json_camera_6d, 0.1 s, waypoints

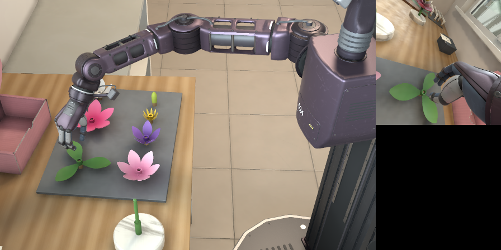R -289 43 1277, -1 73 68, -58 55 -60, 24, tips 12 21 104, 20 57 105, 5 58 106, -8 34 56, -18 33 50. Base. Camera 1003, 0 -73 -68
{"arm": {"position": [-0.289, 0.043, 1.277], "rotation": [0.816, 0.397, -0.421, -0.579, 0.552, -0.601], "gripper": 0.024, "thumb": [0.012, 0.021, 0.104], "index": [0.020, 0.057, 0.105], "middle": [0.005, 0.058, 0.106], "ring": [-0.008, 0.034, 0.056], "little": [-0.018, 0.033, 0.050]}, "base": [0.000, 0.000, 0.000]}

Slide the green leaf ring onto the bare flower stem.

{"arm": {"position": [-0.290, 0.045, 1.278], "rotation": [0.815, 0.393, -0.426, -0.580, 0.550, -0.601], "gripper": 0.024, "thumb": [0.012, 0.021, 0.104], "index": [0.020, 0.058, 0.105], "middle": [0.005, 0.058, 0.106], "ring": [-0.008, 0.034, 0.056], "little": [-0.018, 0.033, 0.050]}, "base": [0.000, 0.000, 0.000]}
